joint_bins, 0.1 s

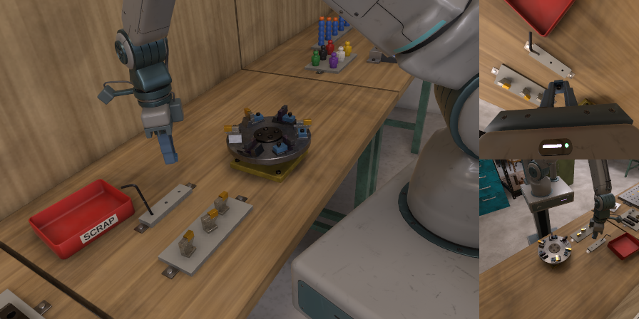R joints -35 45 -26 100 26 43 121, 565 146 117, -1 -1 -100, 82 -58 0, 17. Torso joints 579. Base. Camera -51 444 525, 66 -51 -55, -66 -75 -10

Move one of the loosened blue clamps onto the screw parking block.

130 137 132 126 132 121 126 1 128 128 128 128
